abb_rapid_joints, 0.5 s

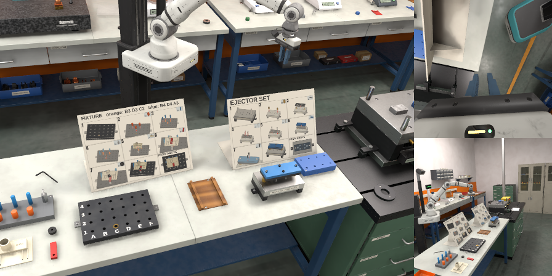R joints -4 39 65 0 76 115, 707 47 325, 0 0 -100, -94 35 0, 20. Torso joints 562. Base. Camera 1221 -1552 1150, -37 68 -63, 84 53 8
MoveAbsJ [-4.1,39.0,64.7,0.0,76.4,114.6], vmax, fine, tool0;
g_MoveTo 19.5;
Set_torso [562.0];
Set_base [0.0,0.0,0.0];

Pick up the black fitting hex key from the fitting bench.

MoveAbsJ [-4.1,39.2,64.4,-0.1,76.5,114.6], vmax, fine, tool0;
Set_base [-108.7,14.2,-11.5];
